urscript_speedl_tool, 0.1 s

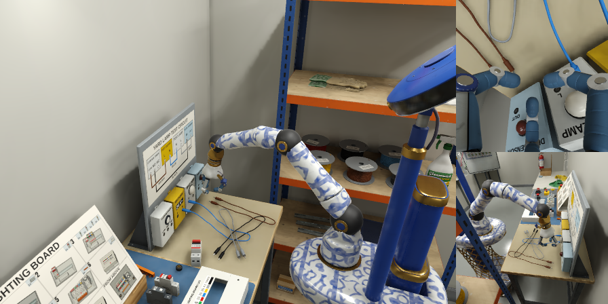R -71 897 1351, -15 99 7, -99 -14 -7, 34, tips 0 -25 133, 22 12 132, -21 13 132. Base. Camera 1013, 1 46 89, 100 -1 0

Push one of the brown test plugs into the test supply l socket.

speedl(in_tool([-0.140, -0.091, 0.099, 0.38, 0.21, 0.26]), a=5)
rq_move(194)
set_thumb([0.000, 0.000, 0.000])
set_index([0.000, 0.000, 0.000])
set_middle([0.000, 0.000, 0.000])
set_base([0.000, 0.000, 0.00])
